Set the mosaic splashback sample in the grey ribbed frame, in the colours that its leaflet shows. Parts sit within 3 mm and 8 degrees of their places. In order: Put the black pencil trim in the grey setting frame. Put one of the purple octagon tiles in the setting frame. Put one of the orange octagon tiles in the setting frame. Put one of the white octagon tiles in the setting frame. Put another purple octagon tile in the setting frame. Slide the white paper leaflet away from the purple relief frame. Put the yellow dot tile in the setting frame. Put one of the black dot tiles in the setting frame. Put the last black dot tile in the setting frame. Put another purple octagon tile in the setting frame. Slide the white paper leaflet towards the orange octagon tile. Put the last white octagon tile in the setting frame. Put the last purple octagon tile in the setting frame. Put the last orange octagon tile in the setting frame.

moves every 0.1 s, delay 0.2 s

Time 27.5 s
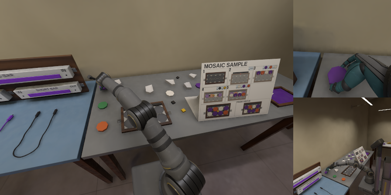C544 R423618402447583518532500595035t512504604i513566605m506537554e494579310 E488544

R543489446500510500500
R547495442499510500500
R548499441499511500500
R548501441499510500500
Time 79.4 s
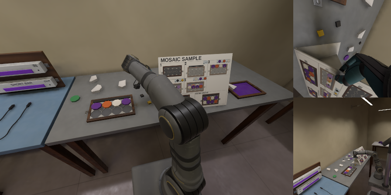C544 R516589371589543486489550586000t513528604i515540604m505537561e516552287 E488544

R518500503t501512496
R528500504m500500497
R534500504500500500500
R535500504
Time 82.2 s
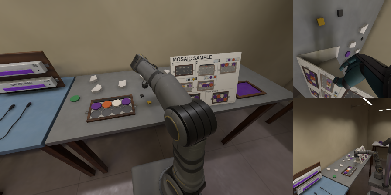C544 R522589371589543486489550586016t512519604i513559606m505537563e518552286 E488544

R485499499
R491499499
R494500499
R497500500
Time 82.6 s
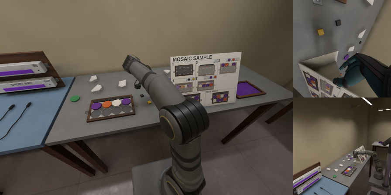C544 R516589371589543486489550586017t512519605i513560605m505537563e516552287 E488544

hold
hold
hold
R499501500501500503500t501499500i500501500
R497504499502501506500
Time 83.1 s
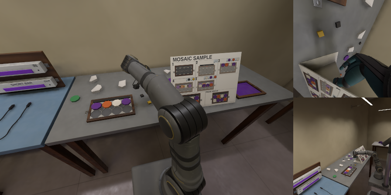C544 R515589371589543486489550586017t512519605i513560605m505537563e515552287 E488544

R494507497504501512500t500499500
R491511496506502517500
R488513496507502521500
R487514496507501523500
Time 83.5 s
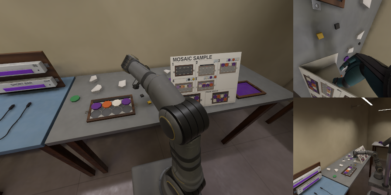C544 R514590370585550487486547587018t513518605i513560606m505537563e517552285 E488544

R487515496507500524500
R488515495506500525500
R488515495505499525500
R489515495505499525500
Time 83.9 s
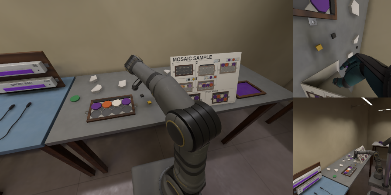C544 R509596369571570491477536591018t513518605i513561606m505537563e521550281 E488544

R490516496504498525500
R491517496503497525500
R493518497503496525500
R495519497502495525500
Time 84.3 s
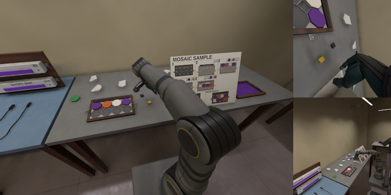C544 R505601367550586495468524592018t513518605i513561606m505537563e526549275 E488544

R497520498502495525500
R498519499501495525500
R500518500501495523500
R501516500500495520500
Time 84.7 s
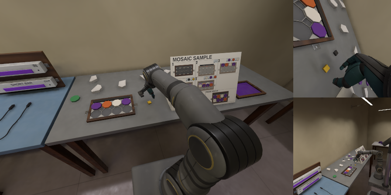C544 R502608366526597499458512590018t513518605i513561606m505537563e529548271 E488544

R502512501500496515500
R501508501500497511500
R501505501
R501504500500499504500
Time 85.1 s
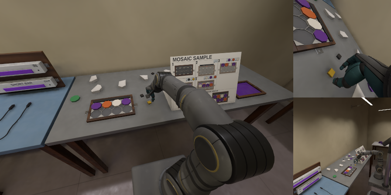C544 R502613366505600500452502588018t513518605i513561606m505537563e531548270 E488544

R501502500
hold
R500500501500500501500
hold
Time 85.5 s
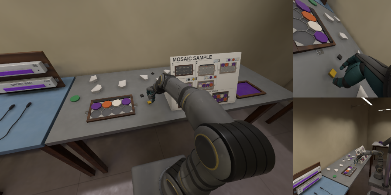C544 R502614366501600500451500587018t513518605i513561606m505537563e531548270 E488544

hold
hold
hold
hold
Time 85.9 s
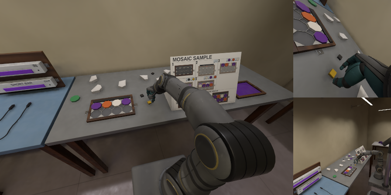C544 R502614366500600500451500587018t513518605i513561606m505537563e531548270 E488544

R500500500
hold
R500500499
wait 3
R497506502
R494511502500501500500
R493517502
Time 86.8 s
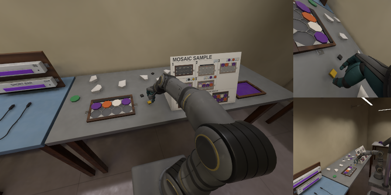C544 R501614366500600500451500587018t513518605i513561606m505537563e531548270 E488544

R495518501500502500500t500504500i500497500
R498515501t500507500i500494500
R500511501
Rt500506500i500494500
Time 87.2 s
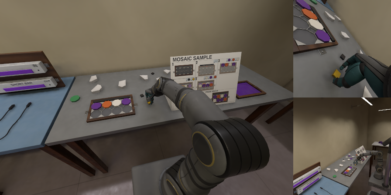C544 R499619366500600500453500588014t513521605i513558606m505537563e530549272 E488544

Rt500505500i500494500
Rt500502499i500497499
Rt501507498i501493498m500500498
Rt501511496i502489496m500500497
Rt501513496i502488496
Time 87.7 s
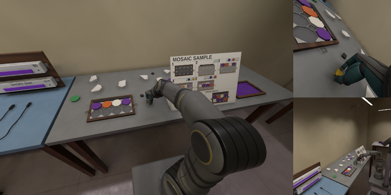C544 R500621367500600500453500588008t513525605i513554606m505537562e529549272 E488544

Rt501513496i502487496m500500497
Rm500500497
R500499501
R500493501m500500497
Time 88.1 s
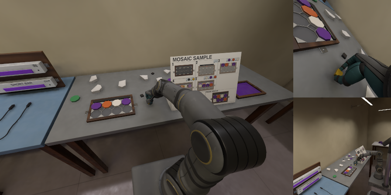C544 R500621367500600500453500588007t513526604i513553605m505537559e529549272 E488544

R499485500500499500500
R491475498501496501500
R481468496503492502500m500500498
R463471492504488503500
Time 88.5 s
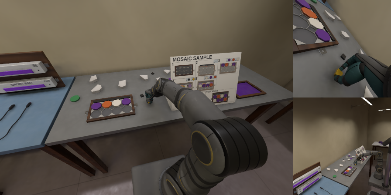C544 R499617366500600500452500588007t513526604i513553605m505537556e530548271 E488544

R448479489505485504500
R437487487506484504500m500501498
R433494486506483505500
R431498485506483505500
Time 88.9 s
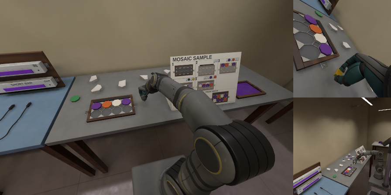C544 R485610364496600505440493580007t513526604i513553605m505537554e530548270 E488544

R431500485505483506500
R431502485505483506500
R434504485505484506500
R442507487504486505500
